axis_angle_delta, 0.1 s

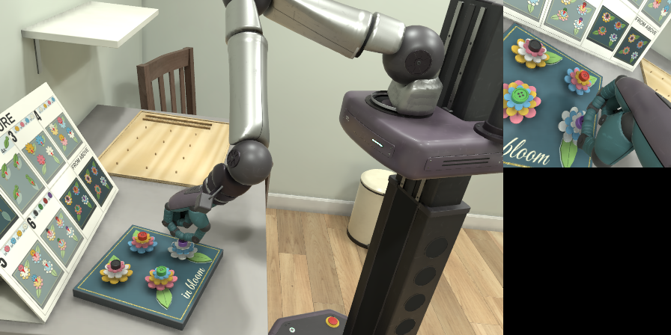R 512 38 875, 0 0 -100, 72 -69 0, 0, tips 17 39 105, 20 50 106, 6 44 65, -10 40 58, -22 41 53. Base. Camera 660 720 1429, -33 -82 -48, -94 31 11

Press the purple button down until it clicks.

position: 0.0 0.0 0.0; thumb: 0.0 0.4 -0.1; index: 0.0 -0.3 -0.1; middle: 0.0 0.1 -0.2; ring: 0.0 0.1 -0.1; little: 0.0 0.0 -0.1
base: 0.0 0.0 0.0
